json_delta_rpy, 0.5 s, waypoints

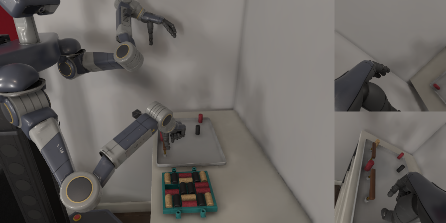R 501 -65 947, 2 9 -100, 45 89 9, 16, tips 15 25 124, 15 68 126, 6 43 74, -10 40 66, -22 39 60. L 489 304 1287, 31 8 -95, -95 12 -30, 96, tips 15 12 123, 21 -106 124, 4 -106 125, -13 -107 122, -28 -104 102. Base. Camera 464 -827 1471, 3 89 -45, 100 -5 -2

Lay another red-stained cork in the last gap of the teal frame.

{"right": {"position": {"x": -24.6, "y": 141.9, "z": -15.4}, "rotation": {"roll": 10.3, "pitch": 29.2, "yaw": -14.2}, "grip": 0.17, "thumb": {"thumb_x": 0.2, "thumb_y": 0.5, "thumb_z": 0.0}, "index": {"index_x": -0.1, "index_y": -0.2, "index_z": 0.0}, "middle": {"middle_x": -0.1, "middle_y": 0.4, "middle_z": -0.3}, "ring": {"ring_x": 0.0, "ring_y": 0.1, "ring_z": -0.1}, "little": {"little_x": 0.2, "little_y": 0.0, "little_z": 0.0}}, "left": {"position": {"x": 0.1, "y": 1.0, "z": 0.0}}, "base": {"forward": -0.2, "left": 0.1, "turn_left": 0.0}}
